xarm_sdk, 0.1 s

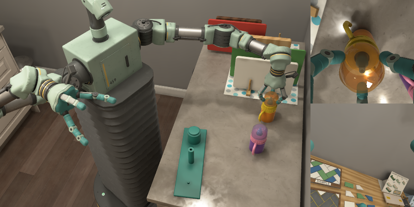R 440 -344 597, 98 16 -14, 18 -98 12, 142, tips 0 -82 147, 71 41 147, -71 41 147. L 599 459 144, 0 0 -100, 99 -12 1, 56, tips 0 36 146, 32 -18 146, -32 -18 146. Base. Camera 1033 -629 1259, -53 46 -71, 72 69 -9
right.set_servo_cartesian([439.5, -343.7, 597.1, 139.0, -79.2, 51.0])
right.set_gripper_position(850)
right.move_thumb(0.0, -81.8, 146.7)
right.move_index(70.7, 40.8, 146.7)
right.move_middle(-70.7, 40.8, 146.7)
left.set_servo_cartesian([599.5, 459.1, 144.3, 179.7, 0.2, 83.2])
left.set_gripper_position(338)
left.move_thumb(0.0, 35.9, 146.0)
left.move_index(31.7, -17.7, 146.2)
left.move_middle(-31.6, -18.3, 145.8)
base.move(0.0, 0.0, 0.0)

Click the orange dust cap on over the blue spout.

right.set_servo_cartesian([439.4, -343.8, 597.2, 138.7, -79.3, 51.2])
left.set_servo_cartesian([599.8, 459.6, 137.7, 179.6, 0.1, 83.2])
left.set_gripper_position(250)
left.move_thumb(0.0, 20.3, 141.5)
left.move_index(11.5, -6.5, 139.0)
left.move_middle(-11.9, -7.2, 138.7)
base.move(-0.1, -0.1, 0.0)
